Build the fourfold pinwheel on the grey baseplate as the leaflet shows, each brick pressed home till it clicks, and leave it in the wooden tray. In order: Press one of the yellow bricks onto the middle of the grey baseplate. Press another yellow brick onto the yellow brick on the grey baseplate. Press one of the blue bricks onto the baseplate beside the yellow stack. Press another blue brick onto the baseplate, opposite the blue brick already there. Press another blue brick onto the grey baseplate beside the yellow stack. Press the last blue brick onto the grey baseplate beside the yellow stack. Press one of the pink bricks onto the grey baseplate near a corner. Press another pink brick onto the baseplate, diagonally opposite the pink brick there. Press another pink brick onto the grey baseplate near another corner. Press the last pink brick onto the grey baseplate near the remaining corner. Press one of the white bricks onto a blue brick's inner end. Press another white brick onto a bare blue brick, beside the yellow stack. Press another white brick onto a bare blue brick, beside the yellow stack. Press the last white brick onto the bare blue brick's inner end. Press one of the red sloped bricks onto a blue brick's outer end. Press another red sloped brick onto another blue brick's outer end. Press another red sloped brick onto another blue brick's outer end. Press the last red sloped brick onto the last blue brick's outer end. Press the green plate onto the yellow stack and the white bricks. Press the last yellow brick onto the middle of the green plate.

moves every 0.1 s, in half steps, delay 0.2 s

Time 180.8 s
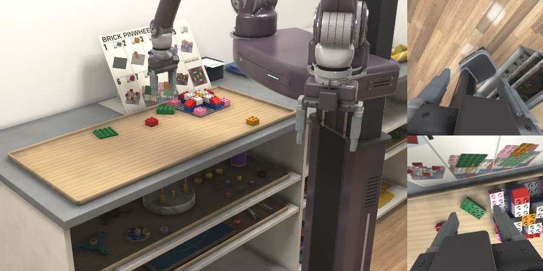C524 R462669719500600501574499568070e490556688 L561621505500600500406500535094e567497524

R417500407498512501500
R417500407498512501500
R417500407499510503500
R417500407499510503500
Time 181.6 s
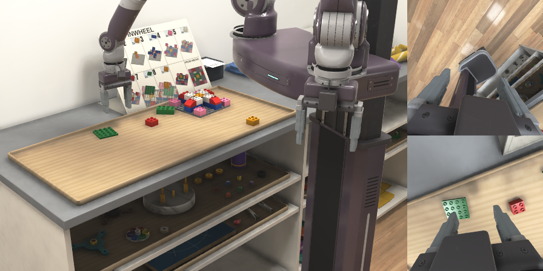C524 R427670680501600501584499554070e469560663 L561621504500600500406500535094e567497524

R492532489
Re505522497
hold
R502498499500500500500
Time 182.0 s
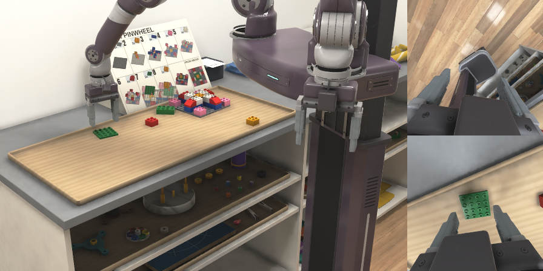C524 R419677671500600500585500552070e465569658 L561621504500600500406500535094e567497524

hold
hold
R503514501
R505530502
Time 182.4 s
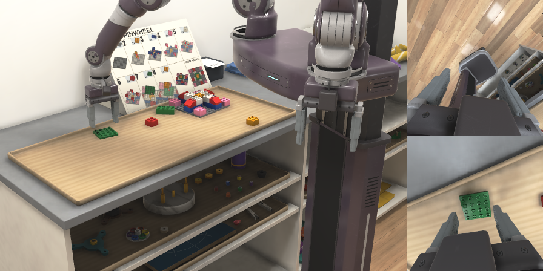C524 R419678671500600500585500552070e466571658 L561621504500600500406500535094e567498525

R505532502
R504524500
R503512501
hold
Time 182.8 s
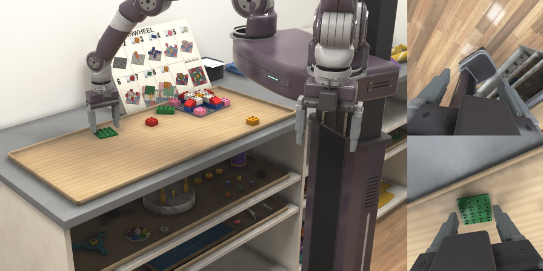C524 R420683671500600500585500552070e465575658 L561621504500600500406500535094e567498525

hold
R502498499
R502498499500500500460
R502498499500500500460
R503498501501500502460
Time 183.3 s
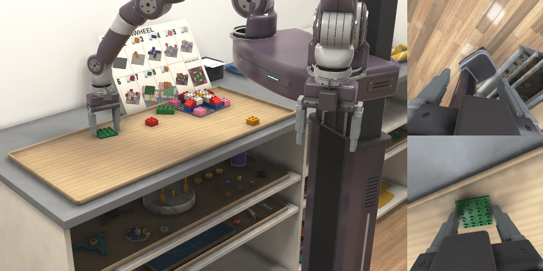C524 R420685671500600500585500552070e465577658 L561621504500600500406500535094e567498525

R503498501501500502490
R503494501500500500490
R504472503500500500490
R511446508500498500500
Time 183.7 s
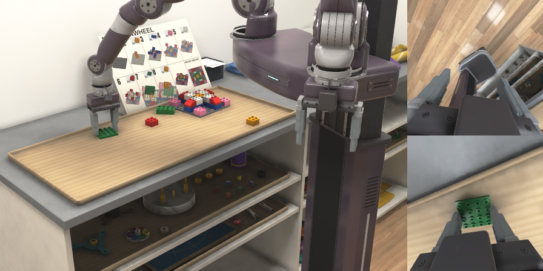C524 R420685671499600500585500552057e466577658 L561621504500600500406500535094e567498525

R538430527
R566430550499496498500
R588450568499492498500
R600474578501490497500
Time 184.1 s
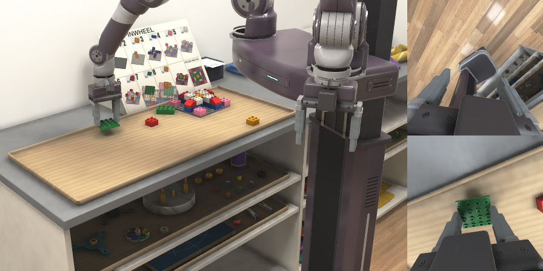C524 R423675674499600500585501553057e468566660 L561621504500600500406500535094e567498525

R603490580501490497500
R603498580501488497500
R606500581502488499500
R608498580502490499500
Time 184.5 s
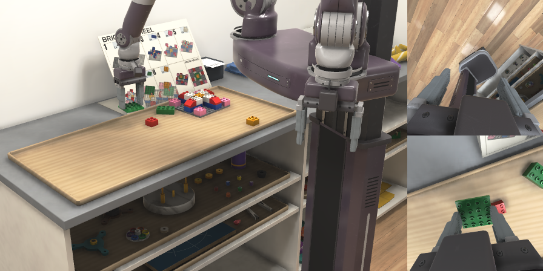C524 R443668690499600499581501559057e478554671 L562621504500600500406500535094e567498525

R605498579503490496500
R603498580503488496500
R606498581501488497500
R604498582502490499500
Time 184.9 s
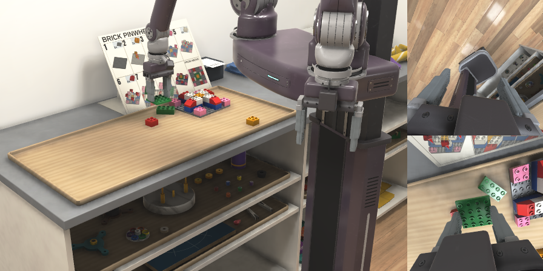C524 R464668707499600500576501565057e490551683 L562621504500600500406500535094e567498525

R599500576502492499500
R593502570502494499500
R570508553
R543510533503498496500
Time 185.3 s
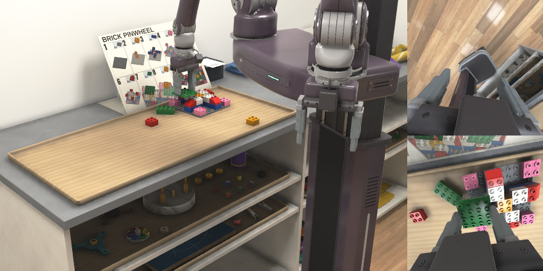C524 R486669724499600499570501571057e504552694 L562621505500600500406500535094e567498525

R522506515
hold
hold
R499498498
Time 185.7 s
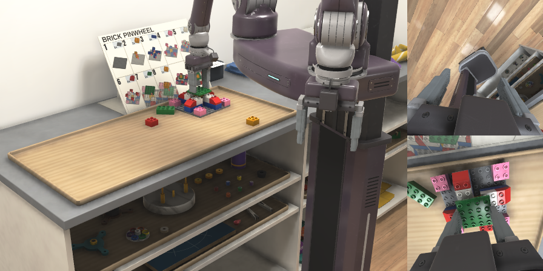C524 R496670732500600500569500573057e510554698 L562621505500600500406500535094e567498525

hold
R499502498
R499504498
R501506497
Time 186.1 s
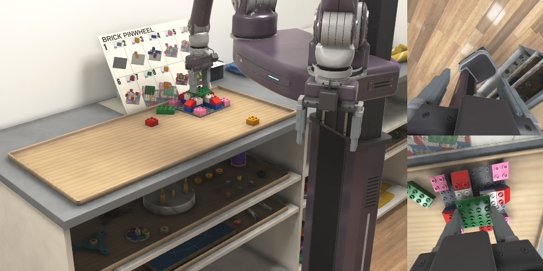C524 R496671732501600500569499572057e510554698 L562621505500600500406500535094e567498525

R501506497
R500504496
R500502496
R504500498
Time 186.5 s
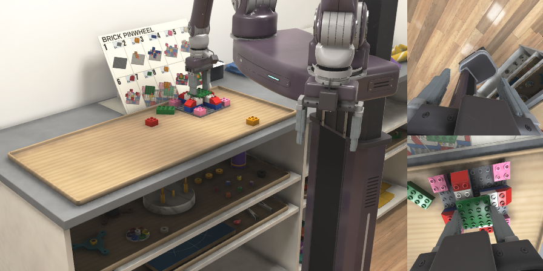C524 R496672732501600500569499572057e510556698 L562621505500600500406500535094e567498525

R503500501
R498500501
R496502500
R497508499501500502500
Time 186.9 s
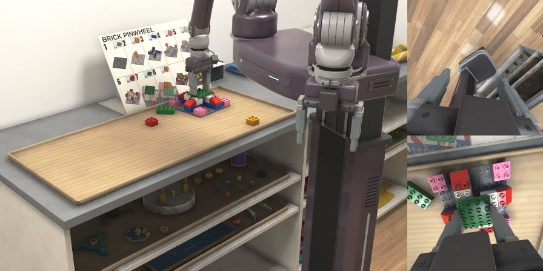C524 R496672732500600500569500572057e510556699 L562621504500600500406500535094e567498525

R499518498
R499524498
R499530498
R499530498
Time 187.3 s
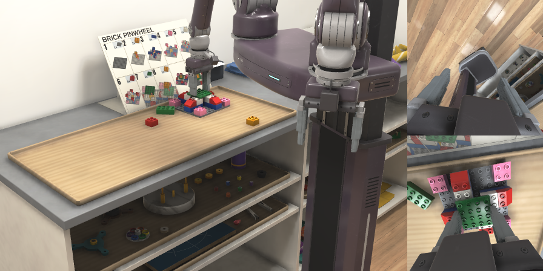C524 R496673732500600501569500572057e510557699 L562622504500600500406500535094e567498525

R499524498
R499514498
R499506498
R499500498
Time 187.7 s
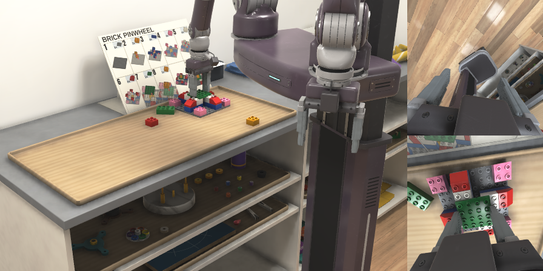C524 R496674732500600501569500572057e510558699 L562622504500600500406500535094e567498525

R499496498
hold
hold
hold
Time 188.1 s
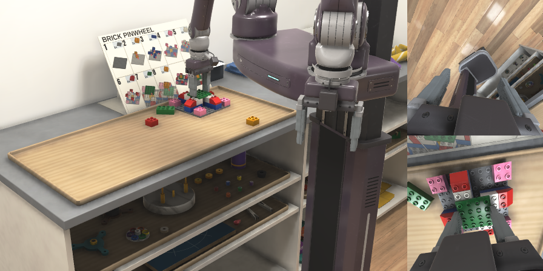C524 R496674732500600500569500572057e510557699 L562621505500600500406500535094e567498525

hold
R501496497500500500510
hold
hold
hold
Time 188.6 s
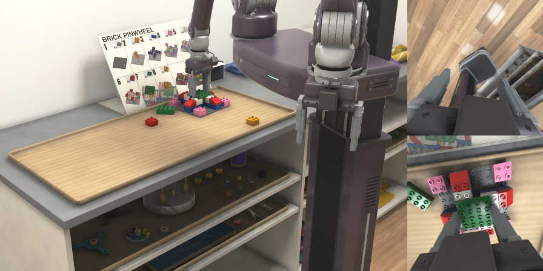C524 R496673732500600500569500572067e510557699 L562621505500600500406500535094e567498525

R503498496
R516488484
R535478467
R560480444
R585488422
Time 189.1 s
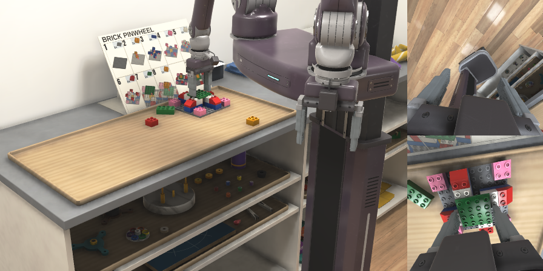C524 R497673731500600500569500572067e511555698 L561621505500600500406500535094e567498525

R594494410499500498500
R596498409
R596502409e562484473 Le499500498
R596504409e568492458 Le498500496
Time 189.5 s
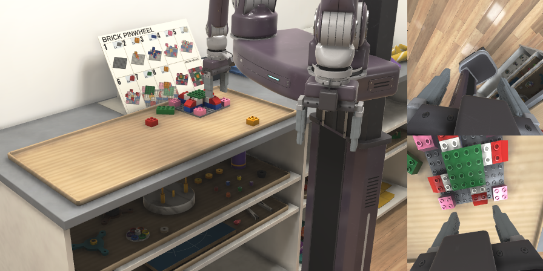C524 R514670716499600501569500573067e520547694 L562621504500600500406500535094e567498525

R592510413e569504455 Le498500496
R582520421e567514484
R553532448e548528508
R524538478
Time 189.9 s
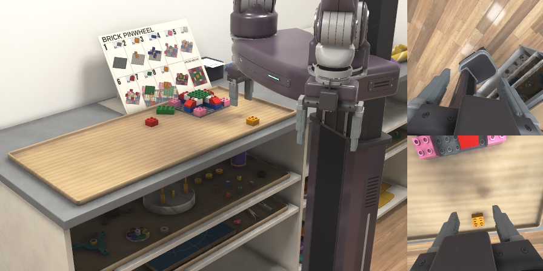C524 R534671697500600501569500573067e535545687 L562621504500600500406500535094e567497525

R508526493
hold
hold
hold
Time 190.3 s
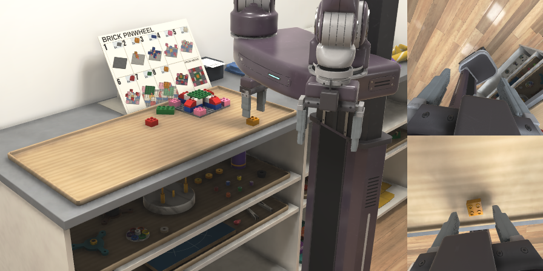C524 R542677690499600500569501573067e542551688 L562621505500600500406500535094e567497524

R498514501501500497477
R496530502
R496532500
R497524499
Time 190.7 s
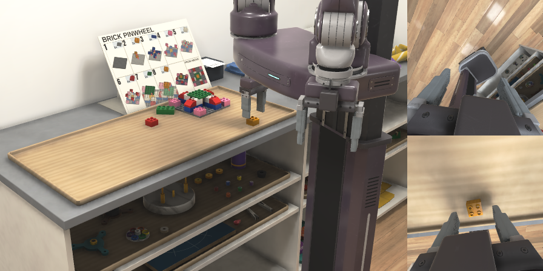C524 R541679690500600500569500573067e541552688 L562621504500600500406500535094e567497524

R499512498
hold
hold
hold
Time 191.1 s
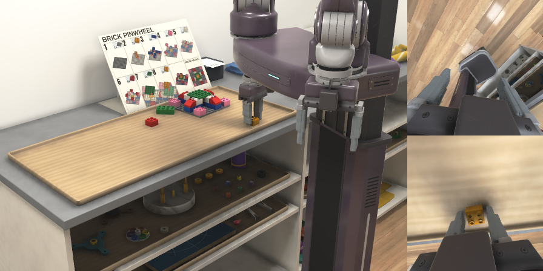C524 R541684690501600500569499573044e541557690 L562621505500600500406500535094e567497524

R500500500500500500460
R500500500500500500460
R499500498500500500468
R499498498
